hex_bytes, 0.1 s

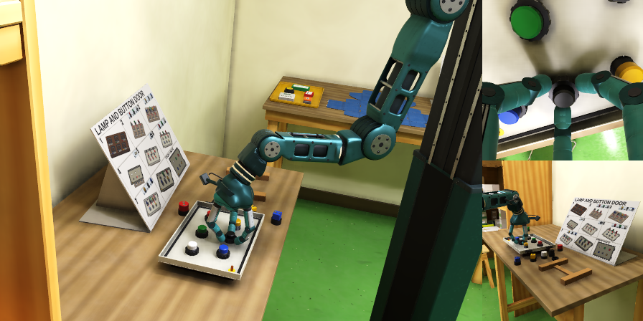R 33 649 980, 0 100 0, 91 1 41, 28, tips 0 -21 152, 20 12 152, -20 11 152. Base. Camera 696, 4 42 91, 100 -9 0

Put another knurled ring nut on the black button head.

7FB8047F57EC80A742CA78007E48018008008007EE803800800800800
